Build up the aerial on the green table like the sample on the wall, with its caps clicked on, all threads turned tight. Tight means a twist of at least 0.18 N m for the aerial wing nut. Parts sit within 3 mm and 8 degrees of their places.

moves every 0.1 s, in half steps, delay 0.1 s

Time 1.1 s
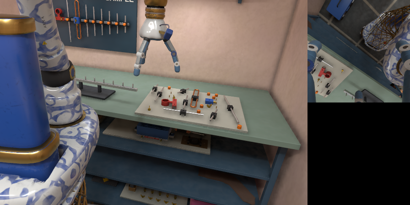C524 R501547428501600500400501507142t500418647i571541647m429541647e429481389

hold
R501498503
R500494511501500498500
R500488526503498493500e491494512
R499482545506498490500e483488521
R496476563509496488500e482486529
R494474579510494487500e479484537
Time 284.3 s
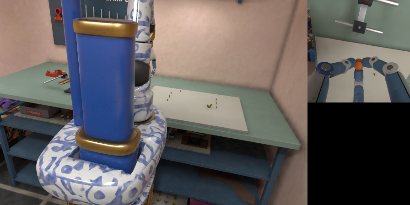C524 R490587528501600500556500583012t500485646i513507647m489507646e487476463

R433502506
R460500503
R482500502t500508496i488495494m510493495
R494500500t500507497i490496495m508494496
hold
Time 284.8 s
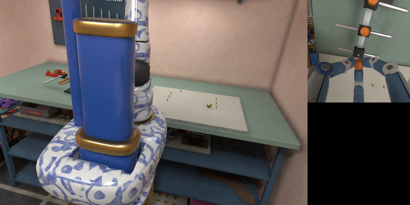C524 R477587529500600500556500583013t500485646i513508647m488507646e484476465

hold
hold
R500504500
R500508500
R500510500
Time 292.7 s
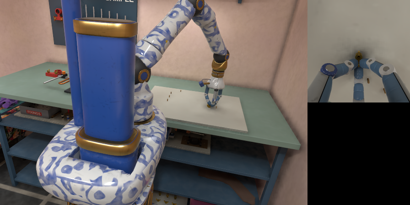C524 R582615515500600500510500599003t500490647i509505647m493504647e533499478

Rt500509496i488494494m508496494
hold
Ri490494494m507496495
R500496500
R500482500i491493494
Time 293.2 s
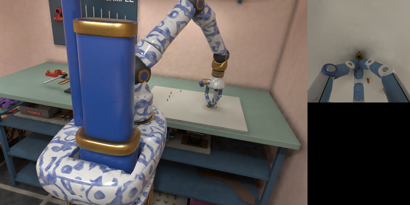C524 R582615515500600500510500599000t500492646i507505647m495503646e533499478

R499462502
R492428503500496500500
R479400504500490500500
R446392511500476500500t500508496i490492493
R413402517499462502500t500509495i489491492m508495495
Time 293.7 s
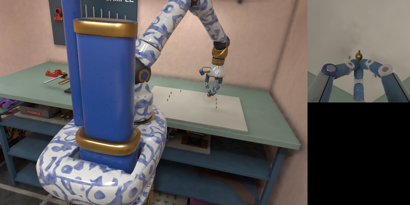C524 R579597516501600500505500600000t500492646i507505647m495503645e527492474

R385428523499448502500t500510494i487491491m510494494
R367454527499440502500t500511494i487490491
R358478527499434502500
R353492528499432502500
R353498528499434502500
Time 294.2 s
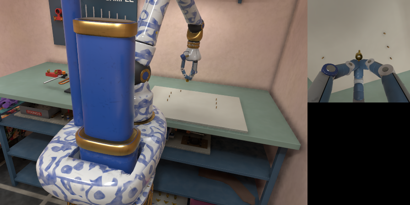C524 R545583523501600501454500589000t500492646i507504646m495503645e508479465

R351500527499434502500
R353500528499432502500
R355500528499432504500
R353502530499434504500
R353502528499434502500
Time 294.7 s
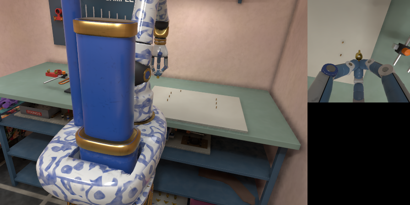C524 R505583530501600500410501544000t500492646i507504646m495503645e496476463

R353500528501434503500
R353500530501432503500
R355502528499434502500
R355502528499434504500
R353502528500434504500
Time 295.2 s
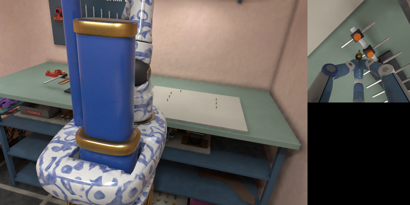C524 R465583538501600500401501483000t500492646i507504646m495503645e490479472

R353500528501434503500t501510495i488489491
R353500528501434503500
R353502530501434503500
R355502528501434503500
R358502527501434503500
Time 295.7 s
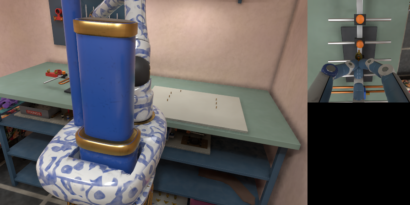C524 R425583546501600499430500429000t500492646i507504646m495502645e479490490

R365502526501438503500t501511494m509495495
R378504525501446503500
R403504522503456503500
R429502517503466503500
R446500511501476503500
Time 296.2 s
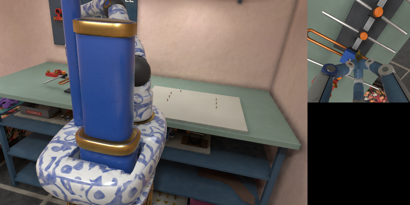C524 R395583552501600499470499404000t500492646i507504646m495502646e458509503

R458502507502482501500
R478502506502490501500
hold
R500498500
Rt501511494i487489491m508496495
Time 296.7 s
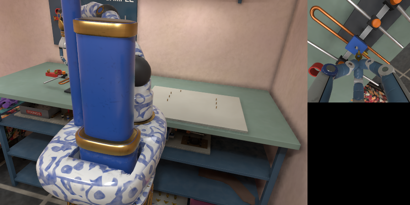C524 R386583554500600500484500401000t500492646i507504646m495502646e450517504

hold
hold
R502502501
R501506503501500498500
R500510504501500496500t501512494i487488490
R500510504500500496500
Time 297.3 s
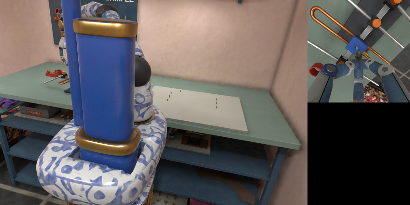C524 R386584554501600500484500401000t500492646i507504646m495503646e449517504

R502510505500500496500
R503510503501500496500t501511494i487489490m507496495
R501510503501500496500
R501510503501500496500
R501510503
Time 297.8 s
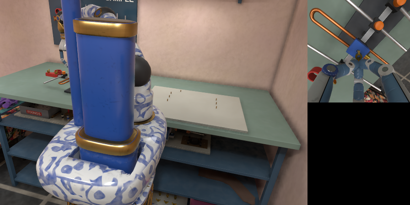C524 R386586555504600500484501401000t500492646i507504646m495503645e447520505

R500510500
R500510500
R500510500
R500508500t501511493m507496496
R502508501t501511494
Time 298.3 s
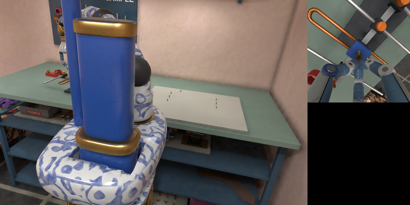C524 R386590556505600501484502401000t500492646i507504646m495503645e446521505

R500508500t501511494
R500500500
hold
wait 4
Rt501510494i488489491m506496496
R500498500498500506500t501505497i494494496m503498498
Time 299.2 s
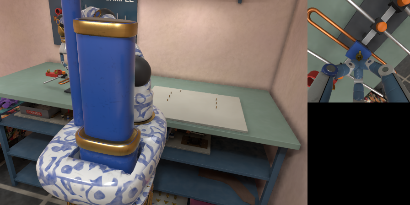C524 R387590556505600501484502401000t500492646i506504646m495503646e447521505

R501498498498500510500t500499500i500500501m500501500
R501498498499500508500i501500500m499501500
Rt500499500i501501500m499501500
R502500501t500499500i502501499m498501500
R506500502t500497499i503502499m497502500
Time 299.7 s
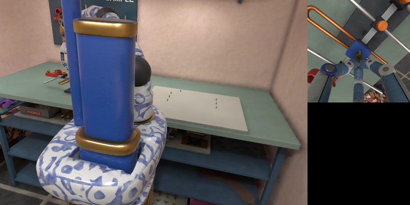C524 R386590555500600500484500401002t500490647i508505647m493503646e450519506

R511498504t500490499i508505499m491505500
R518498503t500485500i512507500m487508501
R520500497t500489501m487508501
R519498490500506500500i507503501m492505501
R511498483500540500500m497502500
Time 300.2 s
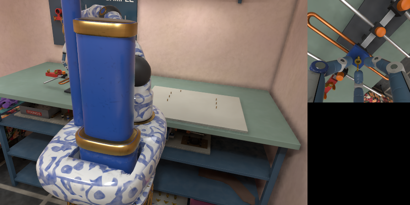C524 R390590556500600500484500401028t500477646i518511646m481511646e453517506

R501500477500578500500
R487500478501594498500
R480500486499594497500
R473500493499594497500t500502499
R467500502501594498500
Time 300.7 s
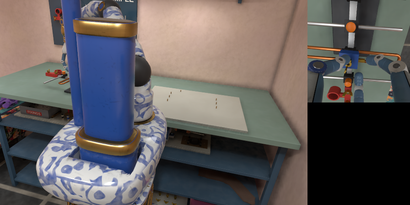C524 R389590551500600500427500432035t500473647i521512647m479512646e451512502

R465502512501594498500
R471500519500580500500t500505498
R495494502499508502500t500506498
R519486484501430503500t500507498
R535482484501394503500t500506498
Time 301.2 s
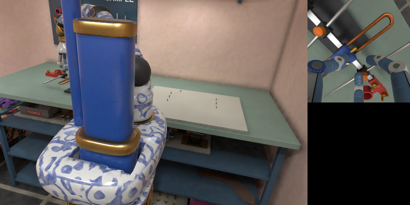C524 R383590553500600499401500488035t500473647i521512647m479512646e444517501

R536486495499388502500t500501500
R529494507499390502500t500498501
R522498515499390502500
R510500517500390500500
R502502516500396500500
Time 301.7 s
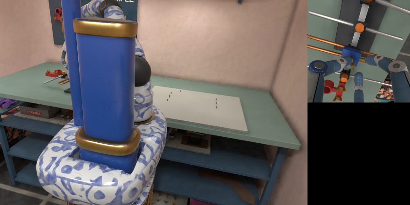C524 R391587552500600500459500409033t500476646i521512647m479512646e454511503

R499510508500430500500
R499518502
R500514494500534500500
R502506490500588500500
R496500483501612498500
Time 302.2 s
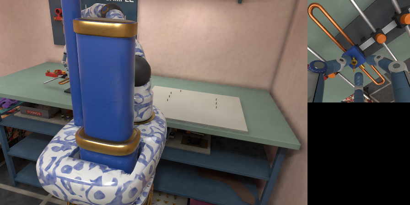C524 R391590554500600500498500400033t500476647i521512647m479512646e455515506

R488500480501616498500
R475500486501616498500e475500486
R465500495499614497500
R461500510498614499500t500503499
R465500518500598500500t500504498
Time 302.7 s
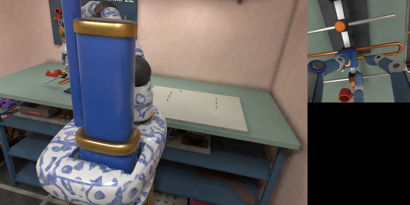C524 R386590551500600500411500454036t500472648i521512647m479512646e448514502

R490494503500520500500t500506498
R517488483501436503500t500508498
R535484484501396503500t500507498
R536486495499388502500t500503499
R529492507499388502500t500499500
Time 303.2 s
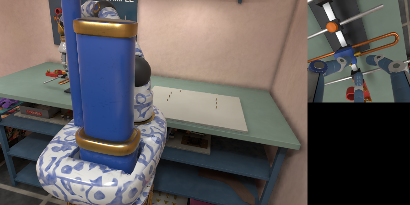C524 R387588551500600501413500451032t500477646i521512647m479512646e449512501

R522496515499390502500t500497501
R510500517500390500500
R500504515500396500500
R497510507499428502500
R499516502
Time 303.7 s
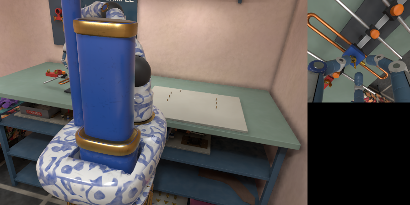C524 R391588554500600500489500401033t500475646i521512647m479512646e455514505

R502514494501536498500
R502506490501590498500
R496500483501612498500
R488500480501616498500
R475500486501616498500
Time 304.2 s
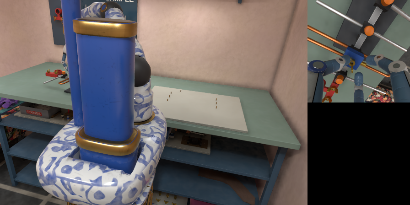C524 R391590553500600500458500409034t500474647i521512647m479512646e454513504

R465500495501614498500t500503499
R461500510500614500500
R465500518500600500500t500505499
R490494504500520500500t500506498
R515488484499436502500t500507498
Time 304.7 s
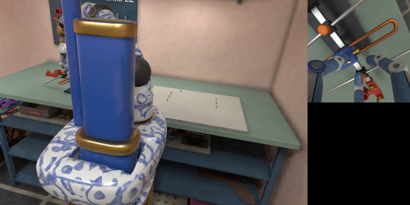C524 R383590553500600500400500491036t500471648i521512647m479512646e443517501

R535484484499396502500t500507498
R538486496499388502500
R529492507499388502500t500499500
R520496514499390502500t500497501
R509500516499390502500
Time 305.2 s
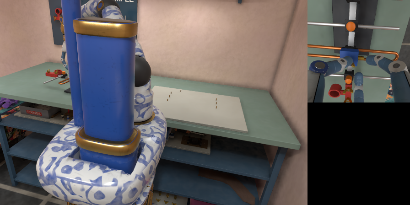C524 R390588552500600500441500419032t500478646i521512647m479512646e452511502

R500502515499396502500
R499512508500428500500
R499518502
R502514494500536500500e506498502
R503504488500590500500
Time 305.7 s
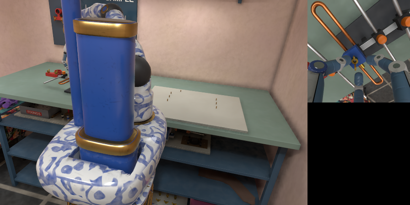C524 R391589555501600500510500401033t500475647i521512647m479512646e454515506

R496500483501612498500
R488500480501616498500
R475500486501616498500
R465500495499614497500
R460500510499616497500t500503499
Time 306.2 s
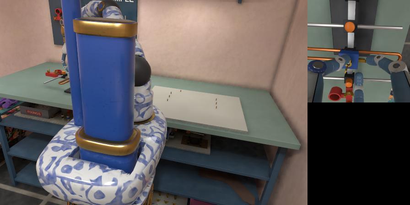C524 R388591551500600501424500436035t500473647i521512647m479512646e451512502

R465500518500600500500t500505498
R490494504502520501500t500506498
R517488483501434503500t500507498
R535484484499396502500t500507498
R538486496499388502500t500502499
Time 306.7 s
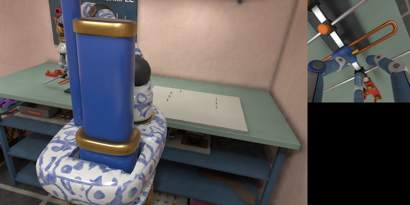C524 R384589552500600500405500470033t500475646i521512647m479512646e446514500

R529492509499388502500t500499500
R520496514499390502500t500497501
R510500517499390502500
R500502515499398502500
R499502508500436500500
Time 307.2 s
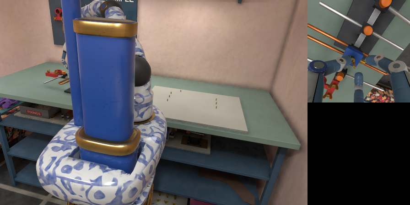C524 R391588554500600500479500402033t500475646i521512647m479512646e454513504

hold
hold
hold
R498508499500500500500
R499516497500506500500
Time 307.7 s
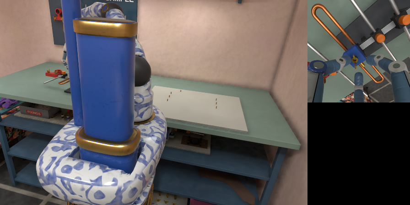C524 R391588555500600500507500400033t500475646i521512647m479512646e455514506

R501514492500546500500
R503506488500590500500
R496500483501612498500
R488500482499616497500
R475500488499614497500
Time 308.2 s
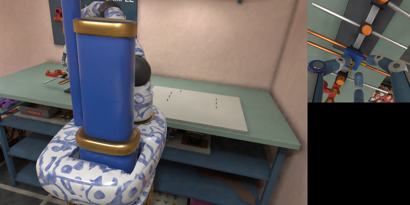C524 R390591553500600500453500412035t500473647i521512647m479512646e453512503

R465500497501616498500t500503499
R461500512501616498500t500504499
R466500521500600500500t500505499
R490494504500518500500t500506498
R517488483499434502500t500507498e533474503
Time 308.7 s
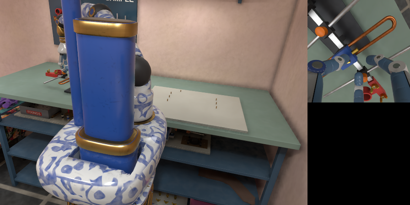C524 R383591554500600500400500497036t500471648i521512647m479512646e442517500

R535484482501396503500t500506498
R538486491501388503500t500501500
R528492505499390502500t500498501
R522496515497390501500t500497501
R512500518499390502500
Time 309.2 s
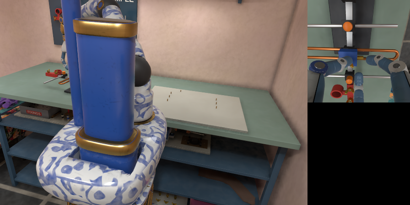C524 R389588551500600501436500423032t500477646i521512647m479512646e452511502

R501502513499396502500
R499510508500428500500
R499518502
R500514494500536500500
R501506487501590498500
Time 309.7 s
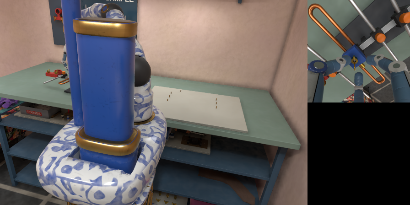C524 R391590554500600500505500400033t500475647i521512647m479512646e455515506

R495500485501610498500
R488500482501616498500
R475500488501616498500
R465500495499616497500t500503499
R463500513499614497500
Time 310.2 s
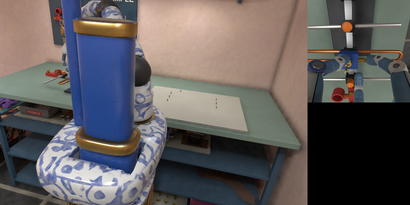C524 R388591551500600501420500440035t500472647i521512647m479512646e450512501

R466500521500600500500t500505498
R490494504502520501500t500506498
R517488483501436503500t500507498
R533484481499396502500
R537486493499388502500t500501500
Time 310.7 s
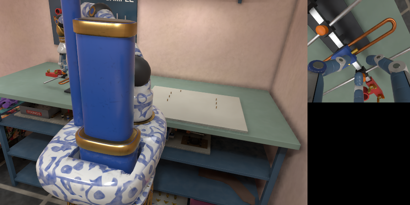C524 R384590552500600500403500476033t500476646i521512647m479512646e445514500

R530492506499388502500t500498501
R523496513499392502500
R511500515499390502500
R502502516500396500500t500499500
R498510510500428500500
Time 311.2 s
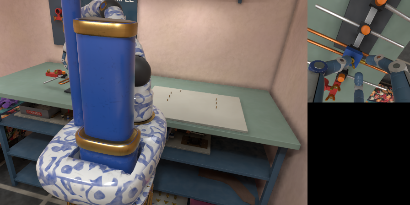C524 R391588553500600500463500407033t500476647i521512647m479512646e454512504

R499518502
R500514494500536500500
R503506488501588498500e501486492
R496500483501610498500
R488500482501616498500
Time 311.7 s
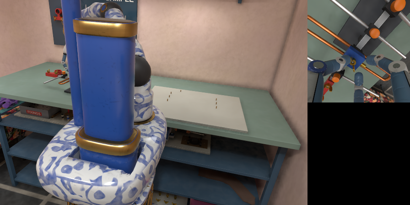C524 R391591553500600500473500404034t500474647i521512647m479512646e454513505

R475500488501616498500
R465500497501616498500t500503499
R463500513501616498500
R466500521500598500500t500505499
R490494504499518502500
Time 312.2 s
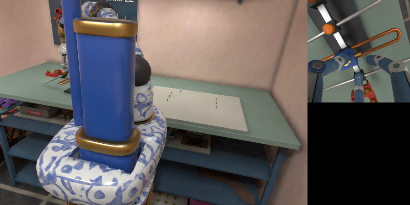C524 R385591552500600500405501470036t500472647i521512647m479512646e445515501

R517488483499434502500t500507498
R533484481501396503500
R535486493499390502500t500501499
R530492506499390502500t500498500
R523496513499390502500t500497501
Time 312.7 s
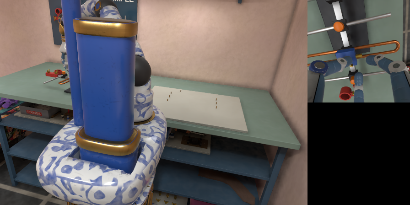C524 R388588551500600500421500438032t500478646i521512647m479512646e450511501

R513498516500388500500
R503502514500396500500
R498512510499430502500
R499518502
R500514494500534500500
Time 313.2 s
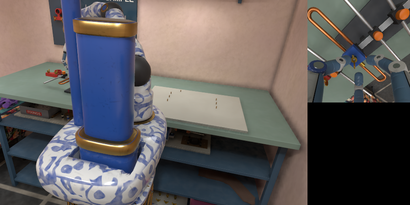C524 R391589554500600500502500400034t500475647i521512647m479512646e454514506

R503506488501588498500
R495500485501612498500
R488500482501616498500
R475500488499614497500t500502499
R465500495499616497500t500503499
